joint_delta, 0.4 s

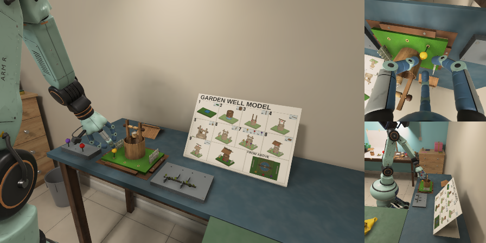R joints -28 3 136 -61 32 18, 354 86 88, 38 -23 -90, 48 88 -3, 32, tips 0 -24 147, 21 12 147, -21 12 147. Torso joints 184. Base. Camera -148 -398 454, 87 31 -37, 35 -94 4

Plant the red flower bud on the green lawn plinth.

R469482516474446406501t500500500i500500500m500500500 B500500500
